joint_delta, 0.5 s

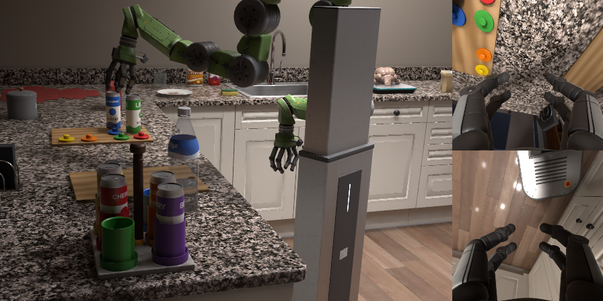R joints 1 -28 -6 122 146 107 62, 246 -200 809, 0 0 -100, 12 99 0, 40, tips 18 -28 147, 18 28 146, -18 28 146, -18 -28 146. L joints 14 7 81 30 43 -146 28, 553 379 1144, 3 26 -96, -99 17 1, 60, tips 19 38 146, 18 -38 146, -18 -38 146, -18 38 146. Torso joints 826. Base. Camera -1089 1565 1471, 66 -70 -26, -72 -69 3

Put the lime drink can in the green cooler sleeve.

R501499501498502497501501t500500500i500500500m500500500r500500500 L392772249415503591420501t500499500i500500500m500499500 T501 B500500500
